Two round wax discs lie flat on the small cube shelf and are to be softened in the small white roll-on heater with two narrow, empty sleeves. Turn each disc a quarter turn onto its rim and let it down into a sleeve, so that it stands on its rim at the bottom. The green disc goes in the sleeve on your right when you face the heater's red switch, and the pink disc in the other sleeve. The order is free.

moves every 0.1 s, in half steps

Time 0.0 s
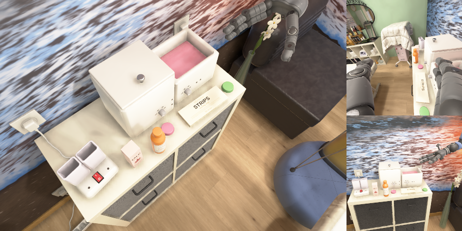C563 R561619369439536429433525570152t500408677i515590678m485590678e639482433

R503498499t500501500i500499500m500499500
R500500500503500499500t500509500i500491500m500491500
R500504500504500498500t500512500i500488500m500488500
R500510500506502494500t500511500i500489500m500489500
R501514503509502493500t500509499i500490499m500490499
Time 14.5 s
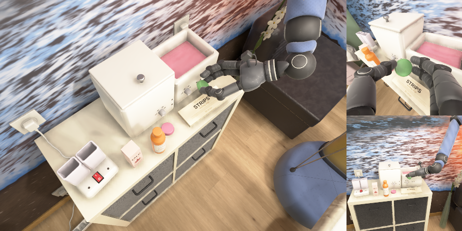C563 R531655359414550512523516596035t500470677i515524677m485531679e595542452

R496496495e508524510
R496496495499502502500e510524511
R495492492e508522510
R499494490e506522506
R497494489501500503500e502520501
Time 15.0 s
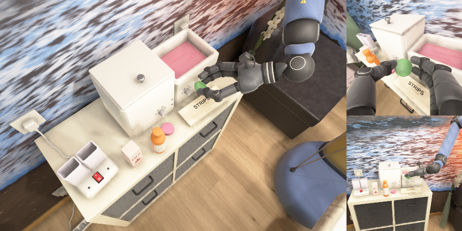C563 R529654357414549513524517596035t500470677i515524677m485531679e597548454

R496496491501502503500e498520499
R499498495e500518500
R494490494e500512500
R499496495501500503500e497512498
R490492485501502505500e492526490
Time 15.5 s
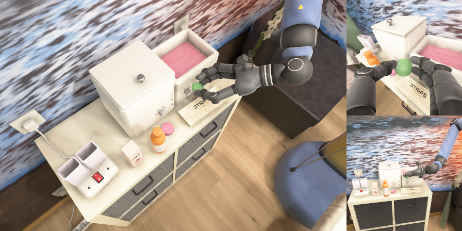C563 R527654355413548514525516595035t500470677i515524677m485531679e596553453

R477486472501506505500e477544477
R465480465502508504500e471554471
R456484460503508507500e473556467
R442482442505510508500e461572456
R421468425507512511500e453580439
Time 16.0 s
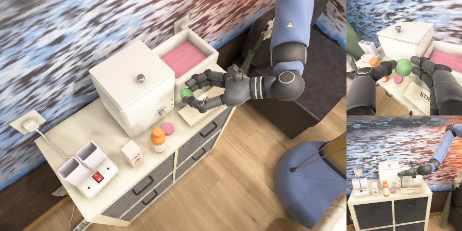C563 R515649344412543522531515594035t500470677i515524677m485531679e590566446

R421470418510514511500e448576427
R425476423513514510500e451574422
R424474424514514508500m500493498e449564414
R424478424514512508500t500505499m500492498
R422482423515512509500i500499500e454558402
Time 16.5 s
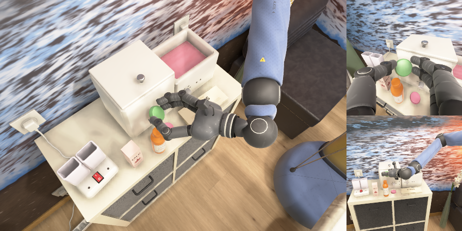C563 R493643324413532538542506591035t500470677i515524677m485530679e576584424

R420486424518514509500t500506499e456560394
R418490427521516508500e456552383
R418492427522516511500t500506498m500492498e455536373
R418498430523516512500e455524361
R418502435524518514500e461510355
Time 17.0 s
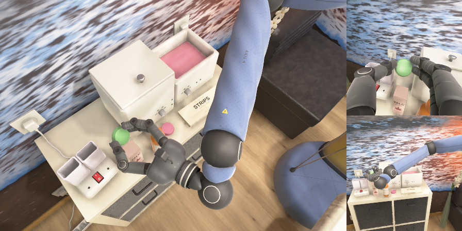C563 R469642306418514556556492583034t500471677i515524677m485531679e563595390

R419508445527518516500e464498350
R423514457526518518500
R432518473524516522500
R442522488523516523500
R451524503521514524500
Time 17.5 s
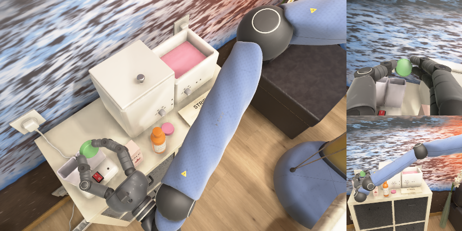C563 R450647297430483569571487569034t500471677i515524677m485531679e556594352

R462526512517512522500
R474522520512510519500
R483520520510508515500
R491512518506504510500
R497506512502502508500
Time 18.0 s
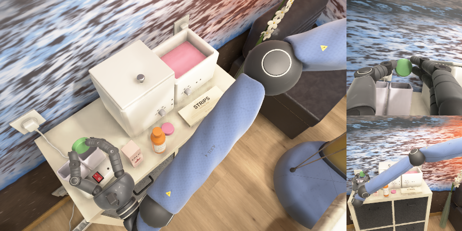C563 R444651301439466572578492562034t500471677i515524677m485531679e559600331

R501502510t500504499m500493498
R502500504t500503499i500501500
hold
hold
hold
R504498500
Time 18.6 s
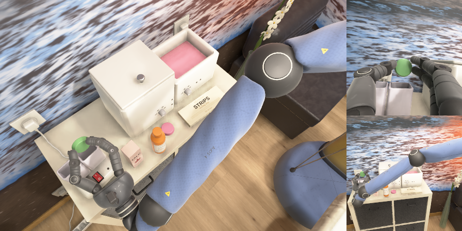C563 R443652302440466572578492562035t500470677i515524677m485530678e560601330

R504502500
R505506499
R505506499
R505506499
R505506499
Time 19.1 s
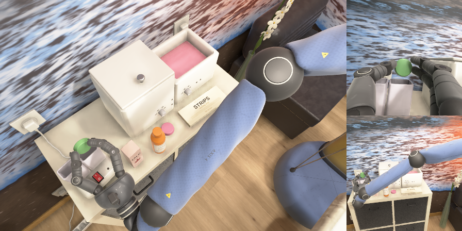C563 R444655302440466572578492562035t500470677i515524677m485530678e560602329

R505506499
R505506499
R505506499
R505504499
R504504500
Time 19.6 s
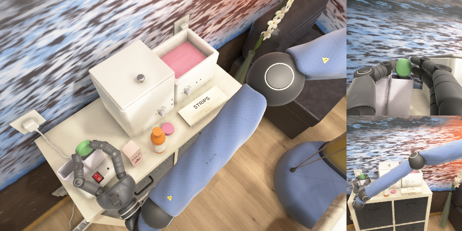C563 R444658301440466572578492562035t500470677i515524677m485530678e561604327

R504504500
R504506500
R503506499
hold
R504496500
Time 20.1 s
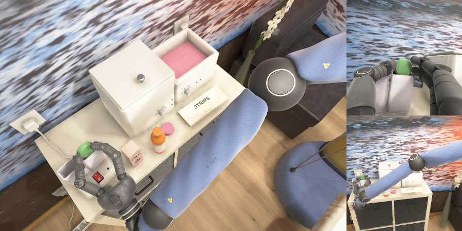C563 R444660301440466572578492562035t500470677i515524677m485530678e563606325

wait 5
R504494500
hold
hold
Rm500494499
Rt500502500m500497500
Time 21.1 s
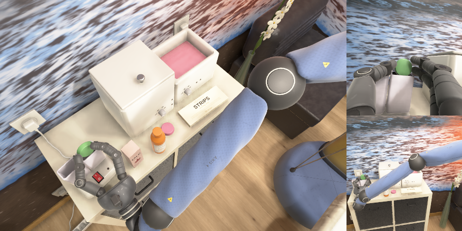C563 R444660301440466572578492562035t500470677i515524677m485530678e562606325

R504494500t500499500m500501500
Rt500498500i500502500m500501500
Rt500497500i500504500m500503500
Rt500496500i500505500m500504500
Rt500495500i500509501
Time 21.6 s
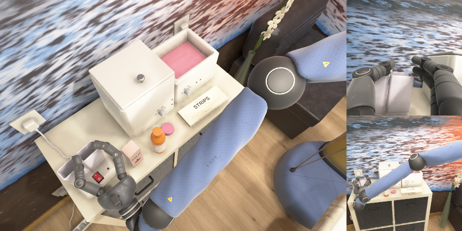C563 R444660301440466572578492562043t500466677i515528677m485534679e562606326

hold
Rm500501499
Ri500503500
hold
R504494500
hold
R504492500
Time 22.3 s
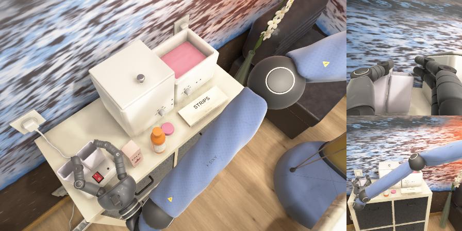C563 R444659301440466572578492562050t500463677i515535678m485535678e562606326

hold
hold
Rm500501500
R508496495501496494500t500491500i500509500m500509500
R514494492501492487500t500483500i500517500m500517500
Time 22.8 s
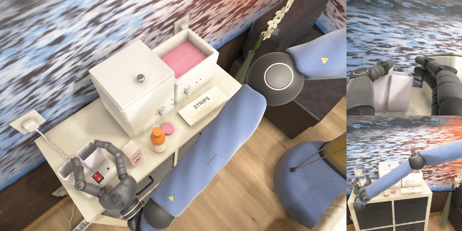C563 R445659300437467571577489563058t500459677i515539678m485539678e562605328

R522488494500488481500t500476500i500525500m500524500
R533484496500484477500t500473500i500527500m500527500
R542482500501480475500t500481499
R549482504500476472500
R554480511500476472500
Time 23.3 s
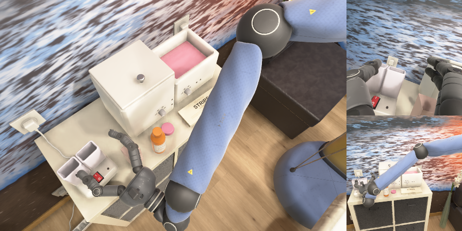C563 R455657300419485557559473576116t500430677i515568678m485568678e556595353

R560478517499476474500t500499500e495456609
R562478521501474475500m500501500e501452608
R565480525501474475500e507456605
R570482528502474473500
R571482529502474473500
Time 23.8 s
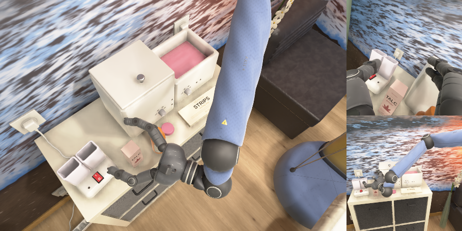C563 R472652305407507535530462587118t500429677i515569678m485569678e558582385

R574486532504474474500
R573492534504474474500
R574498535505476473500
R576502536506476471500
R575512538507478469500
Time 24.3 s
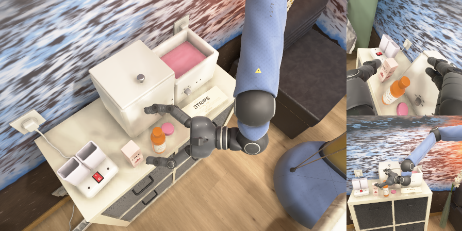C563 R491653314406530513498454589118t500429677i515569678m485569678e565571410

R573518537510480468500
R568532534511482467500
R561542530511486467500
R551556524513492466500
R538568518514496464500
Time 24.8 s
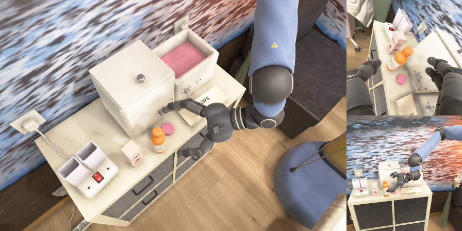C563 R508665321417556505472451582118t500429677i515569678m485569678e572570422

R521580512515500463500
R505586508514502462500e480514460
R493582500511502467500
R483570497508502472500
R479556497504500477500
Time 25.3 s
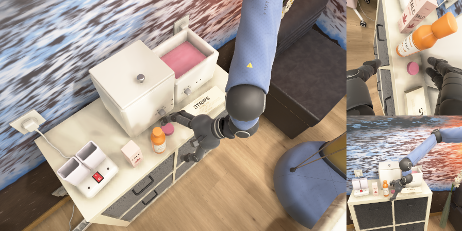C563 R506688323438577513458453578118t500429677i515569678m485569678e567574413

R479540497501498482500
R485524498501498487500
R491510499
R497502498499498497500
hold
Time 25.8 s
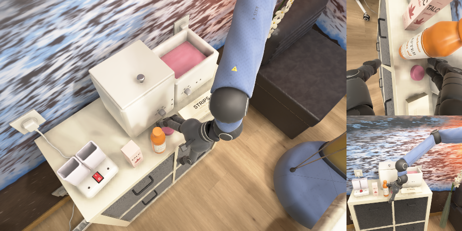C563 R503694322444582512453457577118t500429677i515569678m485569678e566576411

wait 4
R502498501
hold
hold
hold
R497500501
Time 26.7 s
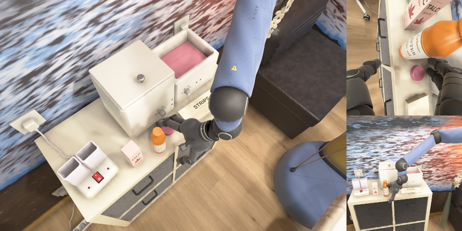C563 R503694323444582512453457577118t500429677i515569678m485569678e567576411

R491506504
R485512505
R484514504
R488512504
R493510503
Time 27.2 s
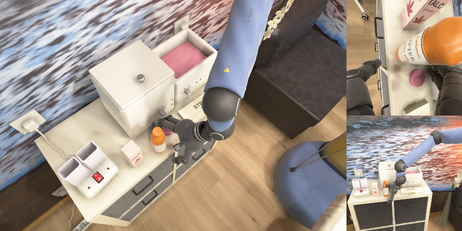C563 R499698324444582512453457577118t500429677i515569678m485569678e566577411

R499508502
R503504499
R509498496
R515496495
R520496493
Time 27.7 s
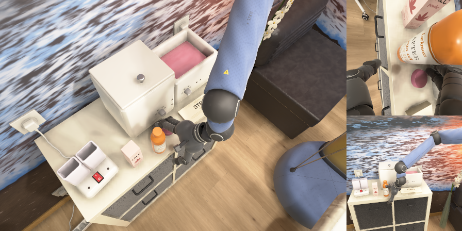C563 R499700324444582512453457577118t500429677i515569678m485569678e567578411

R521496492
R521496492
R520496493
R519498495
R517498494
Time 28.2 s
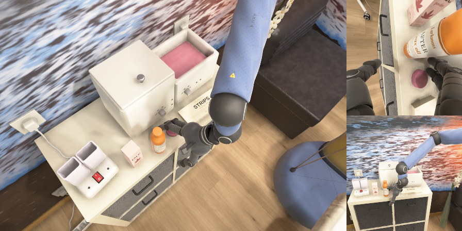C563 R504700322444582512453457577118t500429677i515569678m485569678e566578410

R513496494
R509496496
hold
hold
hold
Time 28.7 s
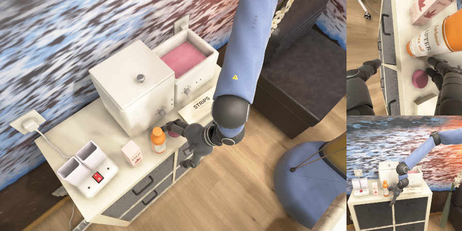C563 R506700321444582512453457577118t500429677i515569678m485570678e566579409

R505486508500502500500t500509500i500492500m500491500
R506476513497504501500t500513500i500489500m500488500
R507472516496508500500i500489500m500488500
R508476514494510499500i500489500m500488500
R507480511489512498500t500503500i500488500m500488500
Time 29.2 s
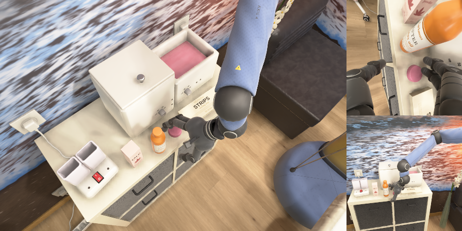C563 R507695325446583512457460581091t500441677i515556678m485555678e567576413

R507480509488514500500t500504500i500488500m500488500
R507482509488516500500t500506500i500488500m500488500
R507484509487518499500t500508500i500488500m500488500
R507486509486518501500t500510500i500489500m500489500
R505488508486518501500t500512500i500495500m500495500
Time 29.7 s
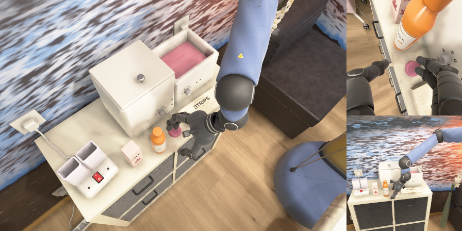C563 R508692327447584510471471591064t500451677i515538678m485538678e570574418

R504488509487516499500t500512500i500496500m500496500
R504488509487516499500t500502500i500497500m500497500
R504490509488516500500t500508498i500490498m500490498
R502492508490514501500t500502500i500498500m500499500
R501492510490512501500t500511498i500494498m500494499
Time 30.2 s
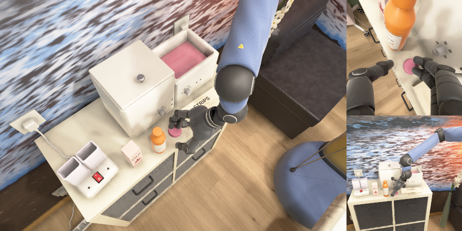C563 R508690329448585508485482597047t500462676i515532678m485532677e572573422

R501492510491510499500t500501501i500504501m500504501
R500492512493508500500
R500492512495506501500
R500494512497504501500i500502500
R499496509497504501500
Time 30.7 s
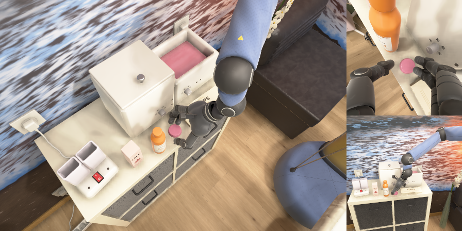C563 R508689333449586507492487599049t500463677i515535678m485535678e574571425

R499496509m500501500
R498494511
hold
hold
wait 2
R503498499
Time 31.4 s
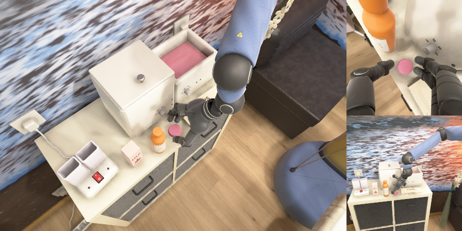C563 R507689334449585507492488599050t500463677i515535678m485535678e575571427

R501500503
R500502504
R497504505e498492499
R498506503e499496502
R499504502
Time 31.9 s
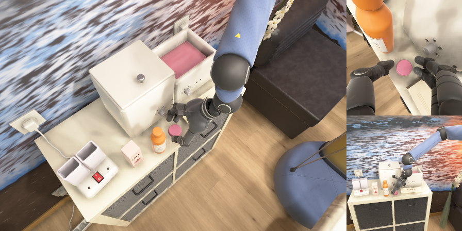C563 R506690335449585506492488599050t500463677i515535678m485535678e575570427

R501506503
R499504502
R502506501
R502508501
R503508499
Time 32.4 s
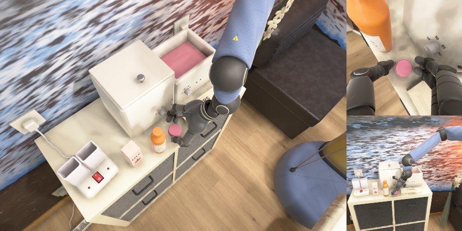C563 R505693336449586507492488599050t500463677i515535678m485535678e575571427

R503506499
R503506499
R502496501
hold
R503496499
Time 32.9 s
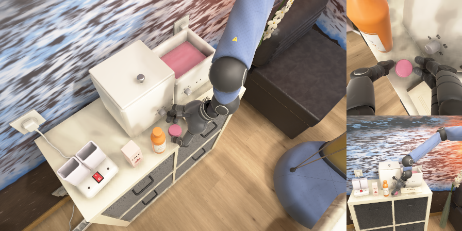C563 R505694336449586506492488599050t500463677i515535678m485535678e575571427

hold
hold
hold
Rt500507500i500493500m500493500
Rt500512500i500488500m500488500
Rt500508500i500493500m500493500
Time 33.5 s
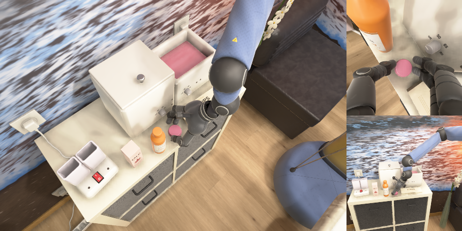C563 R506694336449585506492488599038t500469677i515528678m485530679e575571427

Rt500502499i500499499m500498499
Rt500503498i500501499m500497498
R502498501
R503498499t500506499i500497500m500493499
R503498499
